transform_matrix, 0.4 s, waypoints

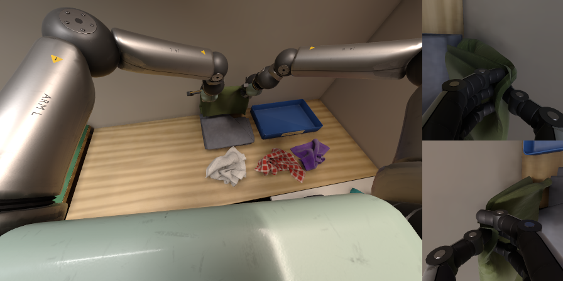R 714 -240 1002, 67 4 -74, -74 -5 -67, 3, tips 0 -9 143, 23 -9 141, 0 11 147, -23 3 146. L 694 -37 1003, 66 6 -74, 74 6 67, 3, tips 0 18 144, 23 5 144, 0 -3 146, -23 1 144. Base. Head -5 58. Camera 125 -8 1483, 52 -4 -85, -9 -100 0
right matrix: 0.070 -0.738 0.671 0.714 -0.998 -0.054 0.044 -0.240 0.003 -0.672 -0.740 1.002; gripper: 0.003; thumb: 0.000 -0.009 0.143; index: 0.023 -0.009 0.141; middle: 0.000 0.011 0.147; ring: -0.023 0.003 0.146
left matrix: -0.083 0.742 0.665 0.694 0.997 0.057 0.061 -0.037 0.007 0.667 -0.745 1.003; gripper: 0.003; thumb: 0.000 0.018 0.144; index: 0.023 0.005 0.144; middle: 0.000 -0.003 0.146; ring: -0.023 0.001 0.144
base: 0.000 0.000 0.000
head: -0.086 1.014

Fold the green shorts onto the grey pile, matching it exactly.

right matrix: 0.069 -0.738 0.671 0.691 -0.998 -0.052 0.045 -0.242 0.002 -0.673 -0.740 0.979; gripper: 0.000; thumb: 0.000 0.012 0.131; index: 0.023 -0.012 0.140; middle: 0.000 -0.006 0.140; ring: -0.023 -0.009 0.140
left matrix: -0.084 0.742 0.665 0.671 0.996 0.058 0.061 -0.038 0.007 0.668 -0.745 0.980; gripper: 0.000; thumb: 0.000 -0.006 0.132; index: 0.023 0.014 0.139; middle: 0.000 0.012 0.139; ring: -0.023 0.010 0.139
